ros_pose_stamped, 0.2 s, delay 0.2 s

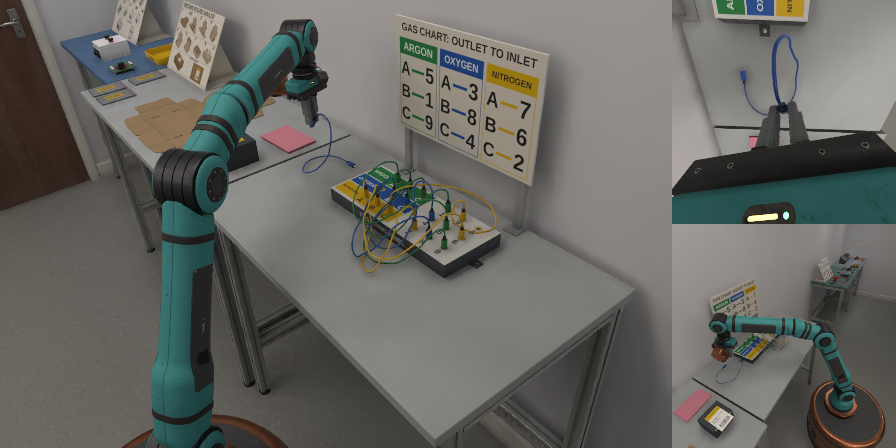R 708 443 1068, 2 -5 -100, -96 -29 0, 13. Base. Camera 20 -823 1717, 41 71 -57, 83 -55 -8
pose: {position: {x: 0.7083, y: 0.4429, z: 1.0679}, orientation: {x: 0.802, y: -0.596, z: 0.022, w: 0.017}}
gripper: {position: 0.0133}
base: {forward: 0.0000, left: 0.0000, turn_left: 0.000}

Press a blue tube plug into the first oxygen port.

pose: {position: {x: 0.7511, y: 0.3190, z: 1.0440}, orientation: {x: 0.803, y: -0.572, z: 0.135, w: 0.096}}
gripper: {position: 0.0003}
